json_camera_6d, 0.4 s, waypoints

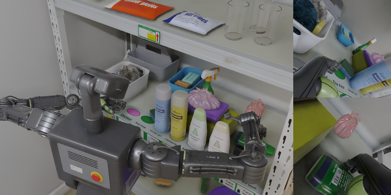R 486 205 1497, 9 85 53, 60 -47 65, 83, tips 15 -2 125, 21 96 127, 4 96 125, -13 97 121, -27 99 105. L -139 50 1578, 88 39 -28, -42 34 -84, 96, tips 15 9 124, 21 -102 125, 4 -102 125, -12 -103 122, -28 -102 103. Base. Camera 1065, -1 -81 -58
{"right": {"position": [0.486, 0.205, 1.497], "rotation": [-0.797, -0.255, 0.548, 0.598, -0.468, 0.651], "gripper": 0.083, "thumb": [0.015, -0.002, 0.125], "index": [0.021, 0.096, 0.127], "middle": [0.004, 0.096, 0.125], "ring": [-0.013, 0.097, 0.121], "little": [-0.027, 0.099, 0.105]}, "left": {"position": [-0.139, 0.050, 1.578], "rotation": [0.239, -0.855, -0.461, -0.417, 0.338, -0.844], "gripper": 0.096, "thumb": [0.015, 0.009, 0.124], "index": [0.021, -0.102, 0.125], "middle": [0.004, -0.102, 0.125], "ring": [-0.012, -0.103, 0.122], "little": [-0.028, -0.102, 0.103]}, "base": [0.000, 0.000, 0.000]}

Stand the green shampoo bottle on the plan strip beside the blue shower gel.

{"right": {"position": [0.485, 0.206, 1.498], "rotation": [-0.797, -0.255, 0.548, 0.598, -0.469, 0.651], "gripper": 0.080, "thumb": [0.015, 0.004, 0.124], "index": [0.021, 0.102, 0.125], "middle": [0.004, 0.090, 0.125], "ring": [-0.013, 0.090, 0.121], "little": [-0.028, 0.092, 0.108]}, "left": {"position": [-0.140, 0.050, 1.578], "rotation": [0.235, -0.856, -0.460, -0.413, 0.340, -0.845], "gripper": 0.096, "thumb": [0.015, 0.009, 0.124], "index": [0.021, -0.102, 0.125], "middle": [0.004, -0.102, 0.125], "ring": [-0.012, -0.103, 0.122], "little": [-0.028, -0.102, 0.103]}, "base": [0.001, 0.000, -0.001]}
